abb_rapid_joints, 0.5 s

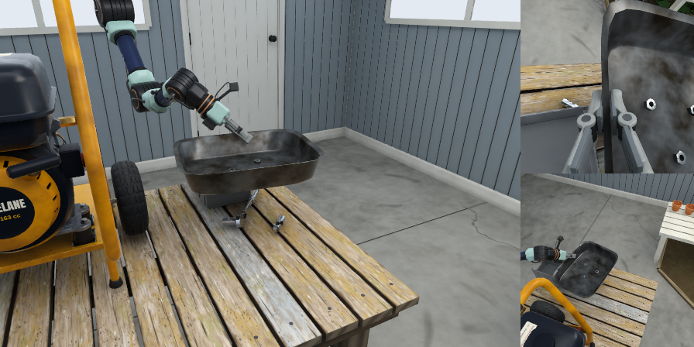R joints -11 34 79 36 -80 107, 595 249 210, 36 66 -66, 93 -16 34, 6. Torso joints 312. Base. Camera 1551 -154 563, -83 39 -41, 43 90 -1
MoveAbsJ [-10.6,33.6,79.3,36.2,-79.7,106.6], vmax, fine, tool0;
g_MoveTo 6.2;
Set_torso [312.3];
Set_base [0.0,0.0,0.0];

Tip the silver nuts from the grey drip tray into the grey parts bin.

MoveAbsJ [-9.7,31.6,85.4,34.3,-82.7,106.6], vmax, fine, tool0;
g_MoveTo 0.0;
